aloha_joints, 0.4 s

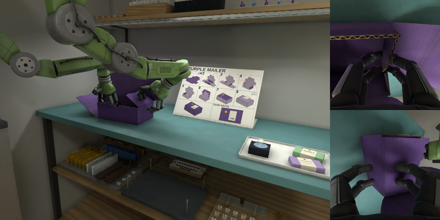R joints 17 4 45 39 90 -130 -61, 516 -158 86, -5 70 -71, -9 70 71, 45, tips 18 -32 131, 18 30 129, -18 30 130, -18 -32 131. L joints -25 -13 43 69 24 -108 -28, 492 58 41, 24 9 -97, -7 99 8, 0, tips 18 3 143, 18 -11 146, -18 -6 143, -18 8 144. Torso joints 833. Base. Camera -308 -733 320, 84 47 -25, 50 -87 3
[-0.432, -0.228, 0.758, 1.211, 0.418, -1.885, -0.489, 0.00, 0.018, 0.003, 0.143, 0.018, -0.011, 0.146, -0.018, -0.006, 0.143, -0.018, 0.008, 0.144, 0.295, 0.074, 0.786, 0.686, 1.567, -2.272, -1.071, 0.36, 0.018, -0.032, 0.131, 0.018, 0.030, 0.129, -0.018, 0.030, 0.130, -0.018, -0.032, 0.131, 0.833, 0.000, 0.000, 0.000]

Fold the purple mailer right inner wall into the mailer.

[-0.434, -0.225, 0.751, 1.208, 0.412, -1.873, -0.491, 0.00, 0.019, 0.000, 0.144, 0.018, 0.001, 0.141, -0.018, 0.008, 0.137, -0.018, -0.007, 0.137, 0.189, -0.143, 0.837, 1.007, 1.243, -2.071, -1.140, 0.39, 0.018, -0.032, 0.131, 0.018, 0.034, 0.132, -0.018, 0.033, 0.131, -0.018, -0.032, 0.130, 0.832, 0.000, 0.000, 0.000]
